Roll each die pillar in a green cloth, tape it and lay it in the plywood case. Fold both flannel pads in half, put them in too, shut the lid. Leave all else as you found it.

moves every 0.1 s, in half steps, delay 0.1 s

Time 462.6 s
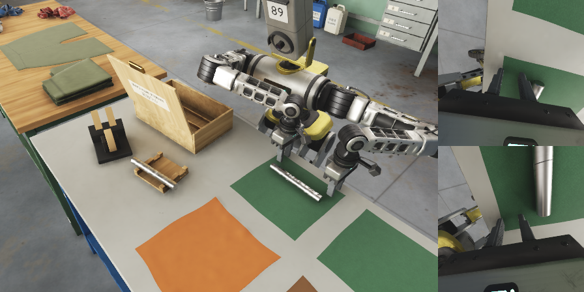C541 R558694456500600500425500434031e495626488 L592694417501600501425501434032e661653429

R500508500
L500502500
R500500500500500500497
R500500500500500500509
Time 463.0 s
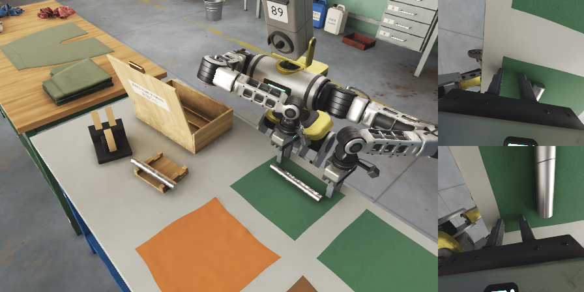C541 R558696456500600500425500434030e495626488 L591696417501600501425501434032e661653429

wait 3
R498502499 L500502500
R498504499
L500504500
R500506500
L500504500500500500497
hold
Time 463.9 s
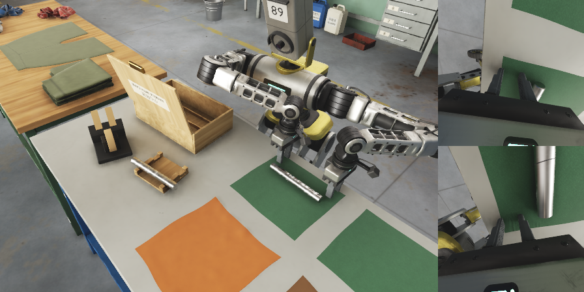C541 R558696456500600500425500434030e495626488 L591696417500600500425500434032e661653429

hold
hold
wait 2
R498504499500500500496 L500504500500500500496
L499506497
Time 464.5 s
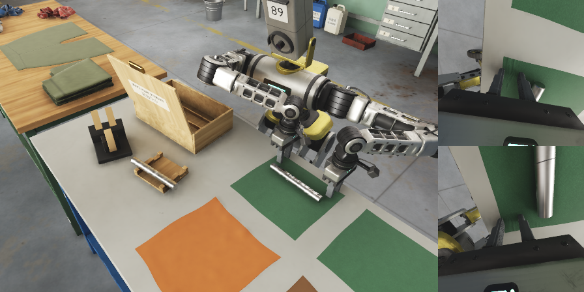C541 R558696456500600500425500434030e495626488 L591696417500600500425500434029e661653429

R496506498500500500496 L499504497501500498497
R496506498 L497504496
R495506497502500501496 L497506496500500500496
R496504496 L497506496
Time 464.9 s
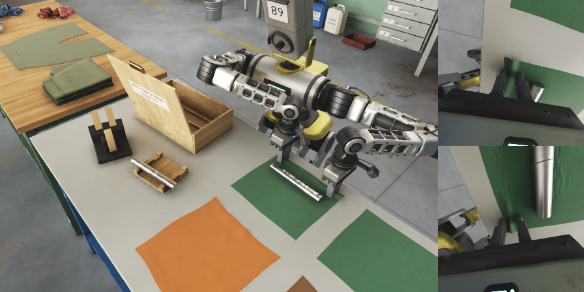C541 R558696456501600499425500434022e495626488 L591696416501600500425500434022e661653429

R496506496499500502496 L499504497500500500496
L497504496
R496506498500500500497 L497504496501500498497
R495504497 L497506496
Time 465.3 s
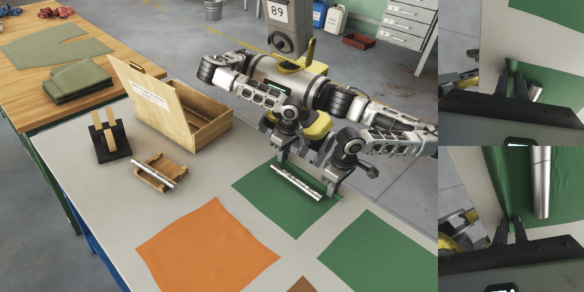C541 R557696455500600499425500434015e495626488 L590696416500600500425500434014e661652428

R495504497502500501497 L497506496500500500497
R495506497 L497506496
R496506496500500500497 L497504496500500500497
L497504496
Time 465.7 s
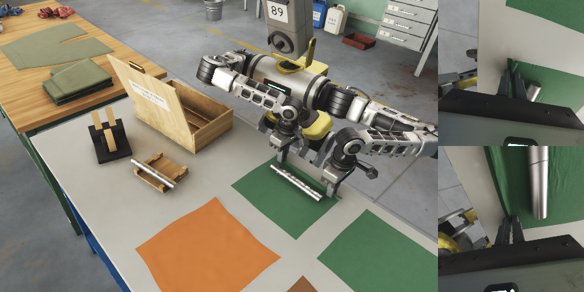C541 R557696455500600500425500434008e494627488 L590696415500600500425500434008e660652428

R495506497 L497506496
R495506497 L497506496
L497506496
hold
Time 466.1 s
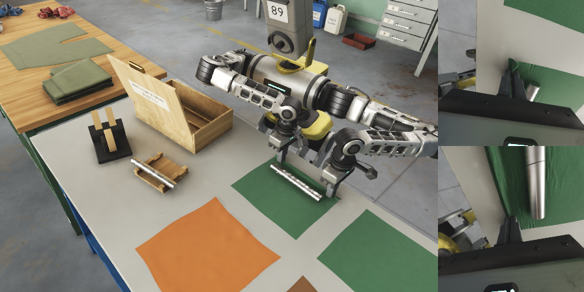C541 R556696454501600499425500434002e494627488 L589696415500600500425500434006e659652427

hold
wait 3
R497502496 L497502496
R494498495 L496496496
R492490494502502501500 L492488494
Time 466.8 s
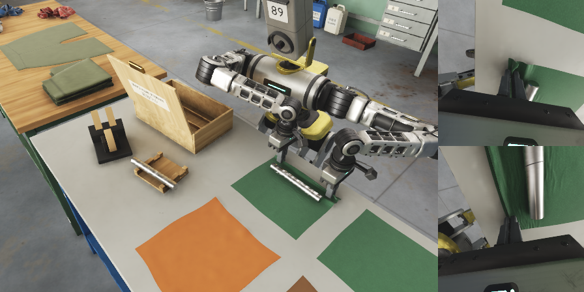C541 R556696454500600500425500434002e494627488 L589696415500600500425500434006e659651427

R491482491 L490480493500502500500
R489480490 L491480491
R489480490 L489480490
R489482490 L487482489
